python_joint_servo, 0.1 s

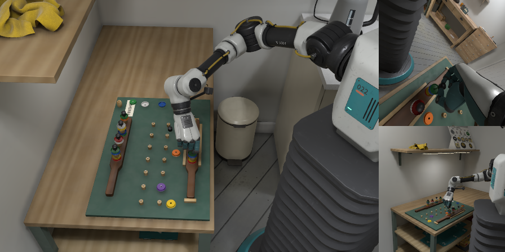R joints -16 68 109 99 -65 -69, 321 -376 100, 0 0 -100, 24 97 0, 5, tips 18 32 106, 18 60 108, 7 45 63, -10 42 56, -22 41 51. Torso joints 441. Base. Camera 769 324 1048, -37 -60 -71, -85 53 0
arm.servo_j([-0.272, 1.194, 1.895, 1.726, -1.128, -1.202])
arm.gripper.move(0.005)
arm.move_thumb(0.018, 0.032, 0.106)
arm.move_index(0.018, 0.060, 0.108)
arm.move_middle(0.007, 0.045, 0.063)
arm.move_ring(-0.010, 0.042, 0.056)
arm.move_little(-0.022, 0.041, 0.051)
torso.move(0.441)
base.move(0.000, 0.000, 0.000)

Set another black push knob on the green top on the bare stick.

arm.servo_j([-0.278, 1.196, 1.894, 1.728, -1.124, -1.206])
arm.gripper.move(0.000)
arm.move_thumb(0.018, 0.038, 0.104)
arm.move_index(0.019, 0.052, 0.104)
arm.move_little(-0.021, 0.041, 0.051)
